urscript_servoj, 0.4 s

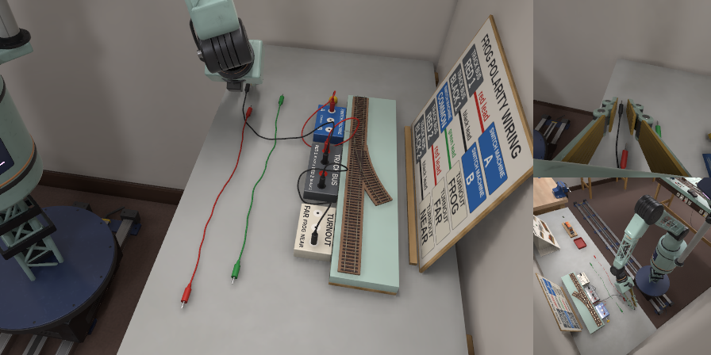R joints -39 48 117 75 48 20, 399 611 908, -46 55 -70, 77 64 0, 24. Torso joints 157. Base. Camera 1155 -53 1595, -49 48 -73, 70 72 0
servoj([-0.6810, 0.8372, 2.0492, 1.3161, 0.8344, 0.3435])
rq_move(221)
set_torso([0.157])
set_base([0.000, 0.000, 0.0000])

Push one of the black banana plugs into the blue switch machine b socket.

servoj([-0.6808, 0.8669, 2.0476, 1.3397, 0.8291, 0.3083])
rq_move(229)
